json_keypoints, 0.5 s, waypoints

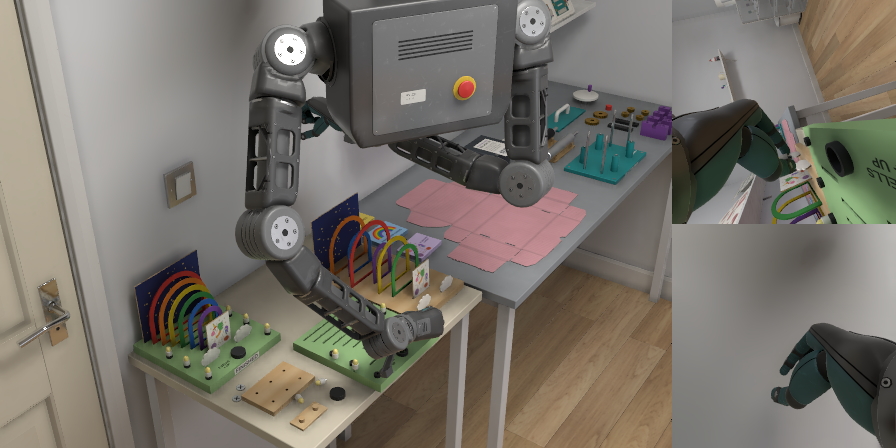R 377 131 403, 51 60 -61, 62 24 75, 11, tips 15 29 124, 15 65 126, 6 44 74, -10 40 66. L -18 -18 67, 88 -24 -40, 26 97 0, 2, tips 16 -34 124, 16 -58 125, 6 -45 63, -10 -43 57. Base. Camera -1454 685 1244, 82 -29 -50, -35 -94 -3
{"right": {"points": [315.8, 58.9, 476.5, 367.7, 127.6, 391.5, 386.7, 135.0, 414.7], "thumb": [15.0, 28.7, 124.5], "index": [15.3, 65.3, 125.8], "middle": [6.2, 43.9, 73.9], "ring": [-9.9, 40.2, 65.8]}, "left": {"points": [-124.4, 10.9, 115.1, -15.3, -6.7, 66.9, -21.1, -28.4, 67.0], "thumb": [16.0, -34.1, 124.2], "index": [16.0, -57.8, 125.4], "middle": [6.5, -45.3, 63.2], "ring": [-9.8, -43.0, 56.5]}, "base": [0.0, 0.0, 0.000]}

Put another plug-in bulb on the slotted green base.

{"right": {"points": [315.9, 59.1, 476.2, 367.9, 127.6, 391.0, 387.2, 135.3, 414.8], "thumb": [14.9, 28.9, 124.5], "index": [15.2, 65.1, 125.7], "middle": [6.1, 43.9, 74.1], "ring": [-9.9, 40.5, 65.0]}, "left": {"points": [-132.5, -17.0, 83.4, -19.0, -23.6, 43.5, -21.7, -43.8, 44.4], "thumb": [17.7, -42.1, 122.6], "index": [17.0, -50.7, 123.4], "middle": [6.4, -45.3, 63.9], "ring": [-9.8, -43.0, 55.8]}, "base": [-0.1, 0.0, 0.000]}
